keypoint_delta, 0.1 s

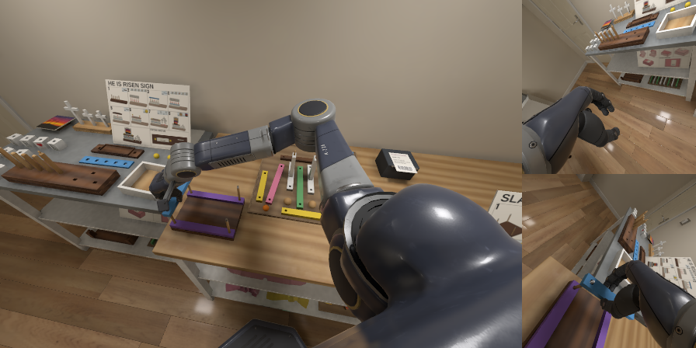R -280 511 379, 4 98 19, -98 0 18, 18, tips 14 30 124, 23 63 125, 7 64 125, -10 43 56, -22 41 51. L -537 398 -21, 0 100 0, 70 0 -72, 32, tips 15 -23 124, 23 -70 125, 7 -70 125, -10 -40 66, -22 -39 59. Base. Head -34 46. Camera 619, 0 72 69, 100 0 0

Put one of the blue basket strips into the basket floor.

R500521501485501502514501497t503529488i498485495m499486494r500500500l501499501 L500500500503500497497500504t500500500i500500500m500500500r500500500l501500499 B500500500
